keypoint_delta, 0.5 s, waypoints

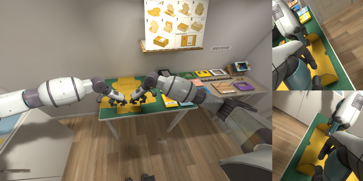R 23 630 415, 16 99 1, -99 16 -5, 8, tips 25 40 130, 25 83 136, 8 54 93. L -145 630 390, -14 99 -3, -96 -15 -22, 9, tips 25 -39 129, 26 -83 135, 8 -54 93. Base. Head -9 49. Camera 685, 0 75 66, 100 0 0

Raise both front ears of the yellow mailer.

R490502499509499499492501499t498491505i499501499m500500500 L509502501494499499509501502t499508506i500500500m500500500 B500500500 E500500
